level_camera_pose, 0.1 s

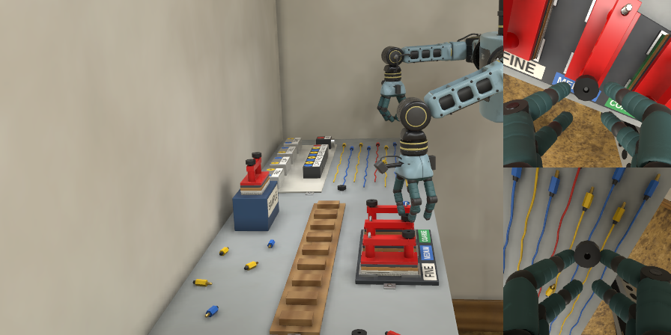R 482 463 2511, 0 100 0, 98 0 21, 22, tips 19 -19 131, 19 20 131, -19 13 129, -19 -13 130. L 332 492 1503, 0 100 0, -24 0 97, 33, tips 19 25 131, 19 -25 131, -19 -24 131, -19 24 131. Base. Camera 596, -2 24 97, 100 6 0
R621616878500600500598500521022t500500500i500500500m500500500r500500500 L583623626500600500476500597033t500500500i500500500m500500500r500500500 B500500500

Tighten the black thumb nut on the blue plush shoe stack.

R621616878500600500598500521006t500504499i500493498 L583623627500600500457500590033
